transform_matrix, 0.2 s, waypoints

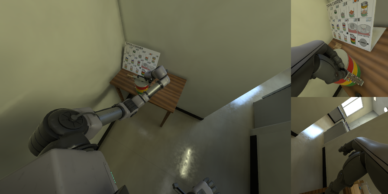R 363 -266 156, 25 -40 -88, 96 2 27, 96, tips 15 -12 123, 26 105 124, 5 106 125, -16 106 122, -40 102 103. L 556 492 207, 1 0 -100, 6 -100 0, 5, tips 15 -36 124, 21 -57 125, 5 -55 124, -11 -40 66, -27 -38 59. Base. Head 55 60. Camera 198 55 884, 28 41 -87, 82 -57 0
right matrix: 0.094 0.962 0.255 0.363 0.915 0.017 -0.402 -0.266 -0.391 0.271 -0.879 0.156; gripper: 0.096; thumb: 0.015 -0.012 0.123; index: 0.026 0.105 0.124; middle: 0.005 0.106 0.125; ring: -0.016 0.106 0.122; little: -0.040 0.102 0.103
left matrix: 0.998 0.055 0.010 0.556 0.055 -0.998 -0.002 0.492 0.010 0.003 -1.000 0.207; gripper: 0.005; thumb: 0.015 -0.036 0.124; index: 0.021 -0.057 0.125; middle: 0.005 -0.055 0.124; ring: -0.011 -0.040 0.066; little: -0.027 -0.038 0.059
base: 0.000 0.000 0.000
head: 0.967 1.049

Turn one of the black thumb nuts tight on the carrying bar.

right matrix: 0.094 0.963 0.254 0.362 0.915 0.017 -0.403 -0.267 -0.392 0.270 -0.879 0.156
left matrix: 0.892 -0.452 0.002 0.552 -0.452 -0.892 0.000 0.489 0.002 0.000 -1.000 0.202; gripper: 0.006; thumb: 0.015 -0.037 0.124; middle: 0.005 -0.058 0.125; little: -0.027 -0.038 0.060
